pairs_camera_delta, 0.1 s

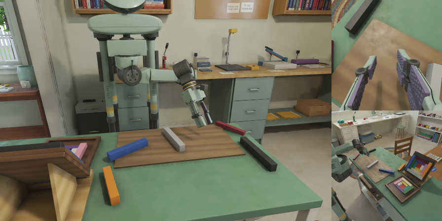R 164 44 833, 37 92 -13, -78 24 -59, 40. Camera 450, -1 -93 -37

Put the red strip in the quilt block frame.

position x=+51 y=-10 z=+36 rotation rx=+0.4 ry=-3.2 rz=-1.5
